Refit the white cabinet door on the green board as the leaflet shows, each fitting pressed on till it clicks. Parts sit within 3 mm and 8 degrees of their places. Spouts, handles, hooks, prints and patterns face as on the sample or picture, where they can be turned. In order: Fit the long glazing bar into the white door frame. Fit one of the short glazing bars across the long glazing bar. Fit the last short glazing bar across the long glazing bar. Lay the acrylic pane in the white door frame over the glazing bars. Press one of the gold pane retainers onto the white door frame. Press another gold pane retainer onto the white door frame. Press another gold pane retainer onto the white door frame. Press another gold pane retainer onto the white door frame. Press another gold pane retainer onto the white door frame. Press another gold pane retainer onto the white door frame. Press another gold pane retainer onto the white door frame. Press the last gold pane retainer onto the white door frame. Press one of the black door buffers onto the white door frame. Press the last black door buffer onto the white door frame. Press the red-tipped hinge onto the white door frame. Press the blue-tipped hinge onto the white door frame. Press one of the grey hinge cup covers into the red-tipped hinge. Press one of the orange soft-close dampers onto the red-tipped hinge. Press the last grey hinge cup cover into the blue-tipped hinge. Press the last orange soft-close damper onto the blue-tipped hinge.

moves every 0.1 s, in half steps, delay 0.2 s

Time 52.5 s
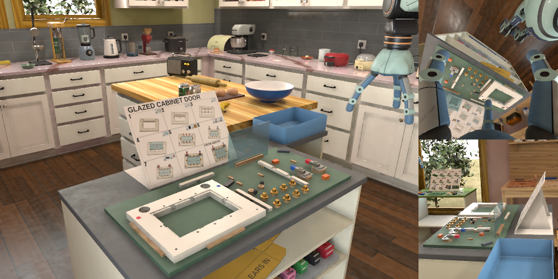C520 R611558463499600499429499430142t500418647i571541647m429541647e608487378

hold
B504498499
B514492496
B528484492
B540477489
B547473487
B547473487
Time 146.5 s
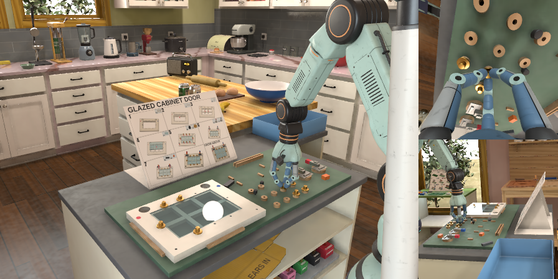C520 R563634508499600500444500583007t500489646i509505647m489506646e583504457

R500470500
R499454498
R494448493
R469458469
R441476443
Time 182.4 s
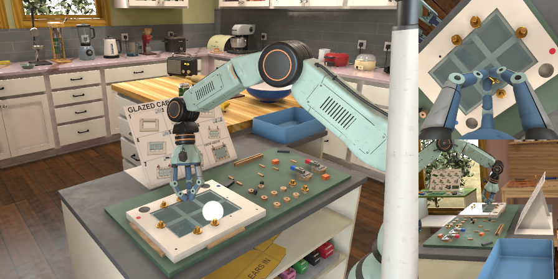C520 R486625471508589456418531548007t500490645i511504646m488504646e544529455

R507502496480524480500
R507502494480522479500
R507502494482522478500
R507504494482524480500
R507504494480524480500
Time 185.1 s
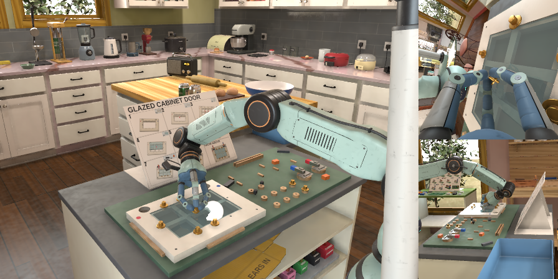C520 R491628465515545412492589544007t500490645i511504646m488504646e539560470

Rt500487502i509508501m491507501
Ri509507501m491506501
Ri505503500m495503500
Ri502501500m498501500
hold
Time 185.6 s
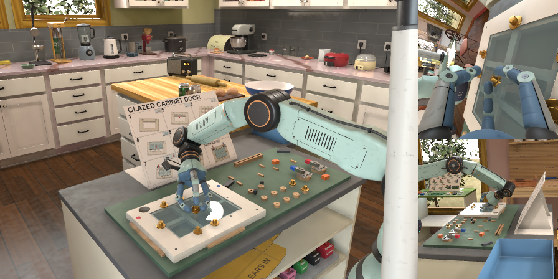C520 R491628465515545412492589544032t500476647i521512647m479512647e539560469

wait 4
R500498500
hold
hold
hold
R500492500
R500484500
R500480500
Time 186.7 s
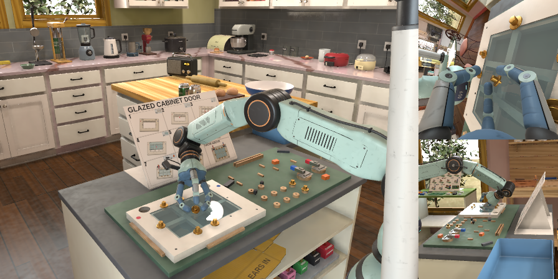C520 R491627465515545412492589544033t500476647i521512647m479512647e540559469

R500480500
R500480500
R500482500
hold
R500496500
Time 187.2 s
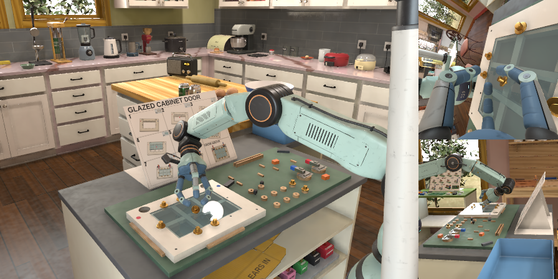C520 R491622465515545412492589544033t500476647i521512647m479512647e540556469

hold
hold
R499498498510494506500t500503500i497498500m503498500
R499498496520488513500t500504499i496498499m504498499
R500496494527486516500t500503500i497498500m503499500
R500496494529486517500t500504499i496498499m504498499
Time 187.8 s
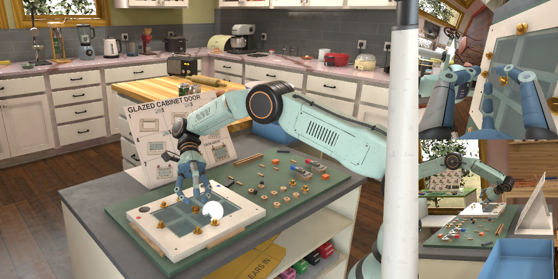C520 R491622464517552416486585550029t500478647i519511646m480511646e540551467

R500496494530486519500t500499500i501500500m499500500
R501496496530486519500t500499500i501500500m500500501
R500496494531484516500i501501501m499501501
R500496494531484516500
R500496494530486519500
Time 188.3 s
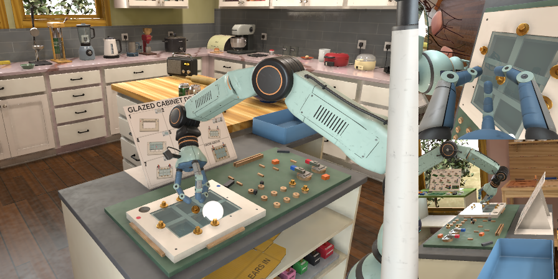C520 R492622463516575436466565568026t500479646i518510646m482511647e543534458

R502496493530486519500
R502496493531486516500
R500498494531486516500
R500498494529484517500
R500498494529484517500
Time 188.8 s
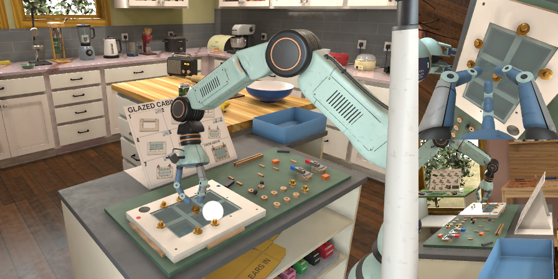C520 R492622462509592462447537577027t500479646i518511647m482511647e549519448

R500500494532484510500
R500500492533482506500
R498500492534482503500
R500502494534482503500
R500502494532482502500
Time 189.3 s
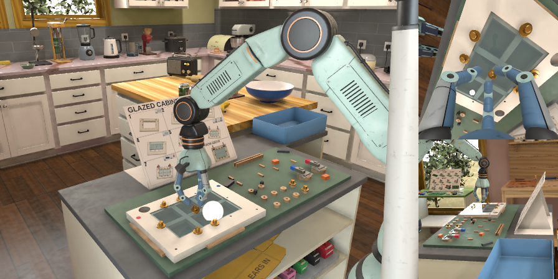C520 R492622461504600492433509573026t500479646i518511647m482511647e554509439

R500504492532482502500
R500504494534482503500
R500504494534480503500
R500504494532480502500
R500506494532482502500
